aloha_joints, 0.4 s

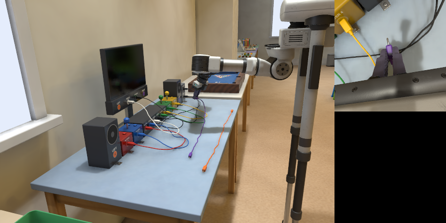R joints -20 96 99 109 -69 -71 -73, 722 -296 79, 39 -16 -91, -37 -93 0, 11. Torso joints 591. Base. Camera 301 1341 500, 34 -89 -29, -94 -34 -6
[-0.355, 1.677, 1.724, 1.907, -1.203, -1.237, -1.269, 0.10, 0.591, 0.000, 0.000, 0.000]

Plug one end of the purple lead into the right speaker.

[-0.143, 1.623, 1.752, 1.597, -1.177, -1.312, -1.459, 0.00, 0.594, 0.000, 0.000, 0.000]
